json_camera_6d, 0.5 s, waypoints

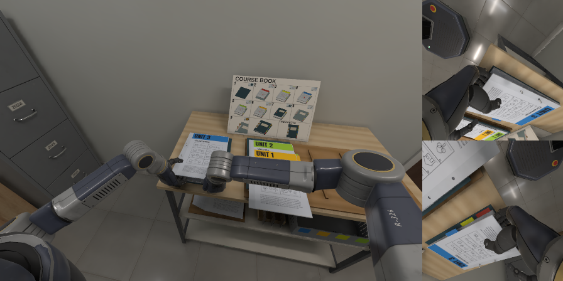R 14 126 666, -16 -24 96, 4 97 25, 46, tips 15 21 124, 21 84 125, 4 79 126, -12 85 121, -28 87 109. L -125 109 685, 49 -18 85, 14 -95 -28, 47, tips 16 -21 124, 21 -85 125, 4 -81 125, -13 -85 122, -28 -87 109. Base. Camera 594, 0 -75 -66
{"right": {"position": [0.014, 0.126, 0.666], "rotation": [0.987, -0.082, 0.142, 0.045, 0.967, 0.251], "gripper": 0.046, "thumb": [0.015, 0.021, 0.124], "index": [0.021, 0.084, 0.125], "middle": [0.004, 0.079, 0.126], "ring": [-0.012, 0.085, 0.121], "little": [-0.028, 0.087, 0.109]}, "left": {"position": [-0.125, 0.109, 0.685], "rotation": [-0.861, -0.253, 0.442, 0.137, -0.951, -0.277], "gripper": 0.047, "thumb": [0.016, -0.021, 0.124], "index": [0.021, -0.085, 0.125], "middle": [0.004, -0.081, 0.125], "ring": [-0.013, -0.085, 0.122], "little": [-0.028, -0.087, 0.109]}, "base": [0.000, 0.000, 0.000]}

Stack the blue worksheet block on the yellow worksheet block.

{"right": {"position": [0.012, 0.134, 0.663], "rotation": [0.987, -0.080, 0.142, 0.042, 0.966, 0.256], "gripper": 0.046, "thumb": [0.015, 0.016, 0.124], "index": [0.021, 0.078, 0.125], "middle": [0.004, 0.078, 0.125], "ring": [-0.012, 0.079, 0.121], "little": [-0.028, 0.080, 0.109]}, "left": {"position": [-0.127, 0.115, 0.681], "rotation": [-0.861, -0.253, 0.442, 0.137, -0.951, -0.278], "gripper": 0.048, "thumb": [0.015, -0.018, 0.124], "index": [0.021, -0.079, 0.125], "middle": [0.004, -0.078, 0.124], "ring": [-0.013, -0.078, 0.122], "little": [-0.028, -0.081, 0.109]}, "base": [0.000, 0.000, 0.000]}
